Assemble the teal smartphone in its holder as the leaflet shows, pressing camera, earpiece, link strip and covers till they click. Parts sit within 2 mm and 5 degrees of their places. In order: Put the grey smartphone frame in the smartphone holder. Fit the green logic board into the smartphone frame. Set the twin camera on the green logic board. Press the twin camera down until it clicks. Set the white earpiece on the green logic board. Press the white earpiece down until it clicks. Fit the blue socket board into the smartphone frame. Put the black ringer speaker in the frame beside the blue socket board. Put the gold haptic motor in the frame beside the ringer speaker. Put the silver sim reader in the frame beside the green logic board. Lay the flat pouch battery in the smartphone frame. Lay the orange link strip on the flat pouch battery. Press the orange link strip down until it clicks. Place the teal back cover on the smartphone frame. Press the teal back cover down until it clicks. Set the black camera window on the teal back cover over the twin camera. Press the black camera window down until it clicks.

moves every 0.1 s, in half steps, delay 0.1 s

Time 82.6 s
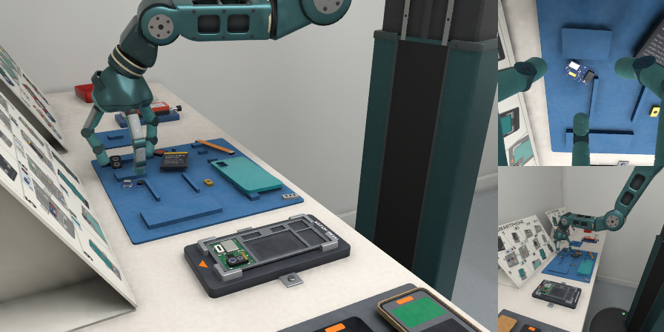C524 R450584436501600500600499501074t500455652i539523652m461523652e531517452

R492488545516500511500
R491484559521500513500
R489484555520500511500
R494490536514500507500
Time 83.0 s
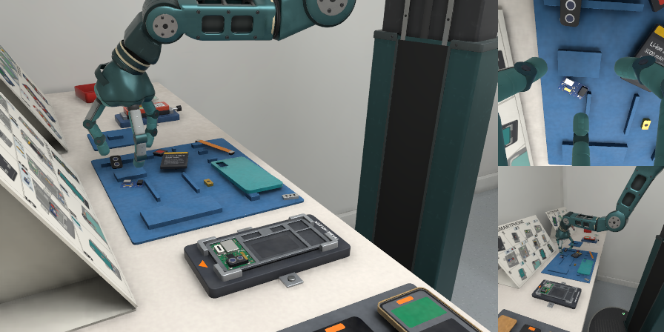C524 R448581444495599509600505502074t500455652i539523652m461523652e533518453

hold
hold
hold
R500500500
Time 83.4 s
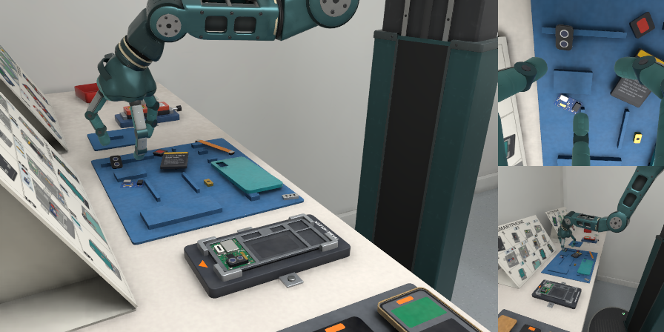C524 R448580448492599515600508502074t500455652i539523652m461523652e534519454

R501502497497500499500
R504506479491500495500
R506512456485500491500
R510514443480500489500
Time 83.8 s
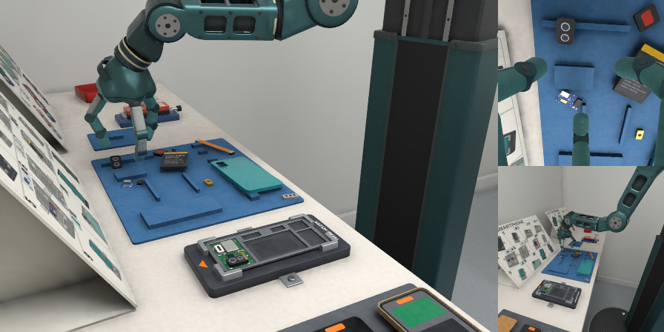C524 R448581446494599511600506502074t500455652i539523652m461523652e534519454

R511514445479500487500
R506508464
R502504486494500496500
hold
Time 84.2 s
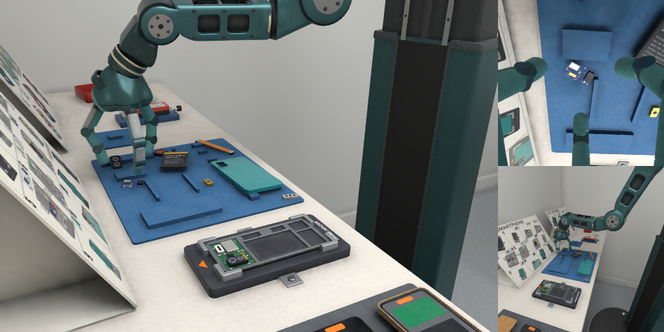C524 R450583436500600501600499502074t500455652i539523652m461523652e531517452

hold
hold
hold
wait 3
R495494524509500505500
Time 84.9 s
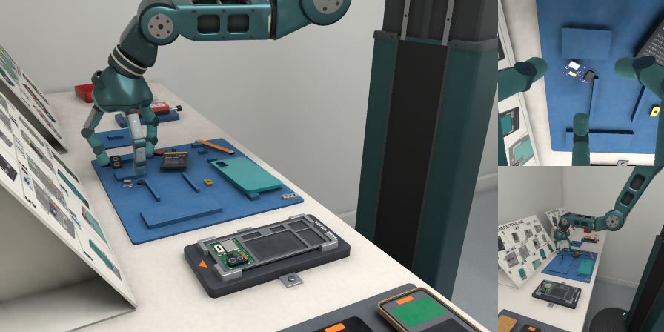C524 R450584436501600500600499501074t500455652i539523652m461523652e531517452

R492488545517500510500
R490484557521500513500
R491484554521500513500
R494490536
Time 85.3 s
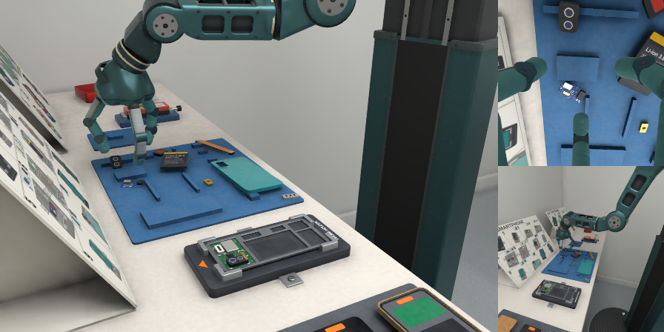C524 R448581447493599512600507502074t500455652i539523652m461523652e534519454

R498496514506500504500
hold
hold
R503506477491500495500
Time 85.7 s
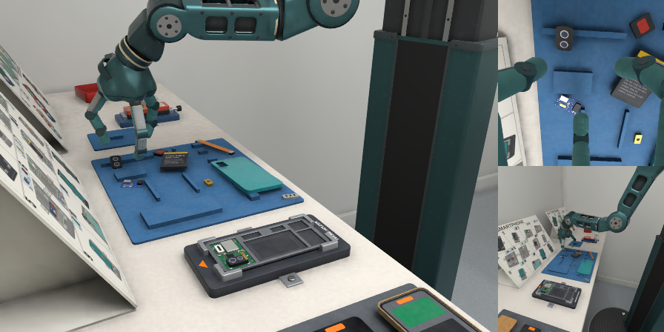C524 R447580449491598515600508502074t500455652i539523652m461523652e534519454

R508512455483500490500
R511516440479500487500
R511516445479500487500
R506510464
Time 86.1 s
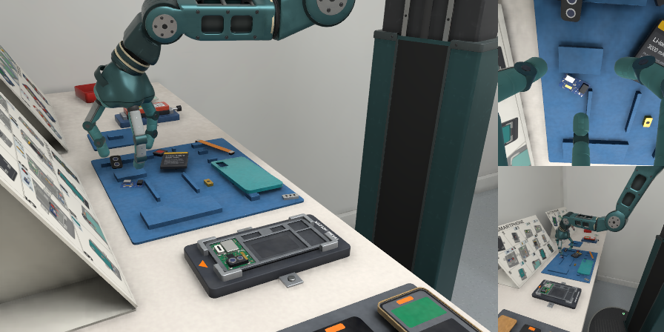C524 R449583439498600504600502501074t500455652i539523652m461523652e532518453

R502502486494500496500
R501500497
hold
hold
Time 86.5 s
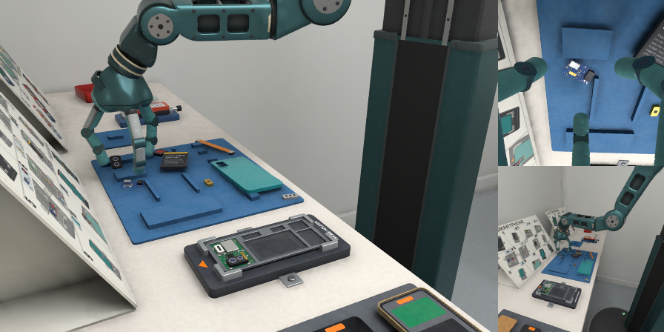C524 R450584436501600500600499501074t500455652i539523652m461523652e531517452

hold
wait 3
R495494524509500505500
R492488545517500510500
R490484557521500513500
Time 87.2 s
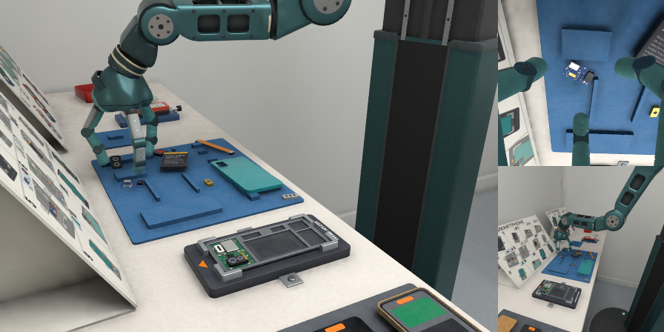C524 R449583438500600502600500501074t500455652i539523652m461523652e531518452

R491486554520500511500
R494490536512500508500
R498496514506500504500
hold
